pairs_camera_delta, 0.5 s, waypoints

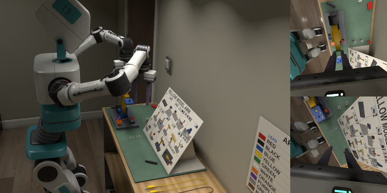R -18 26 1505, -3 92 40, 95 15 -26, 52. L -107 -44 1713, 0 95 31, 96 -9 27, 20. Base. Camera 1706, 3 -91 -40

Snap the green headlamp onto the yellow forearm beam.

R: position x=+0 y=+0 z=+0 | L: position x=+0 y=+6 z=+4 rotation rx=-0.2 ry=-0.1 rz=+0.0 grip=-11 | base forward=+0 left=+0 turn_left=+0.0
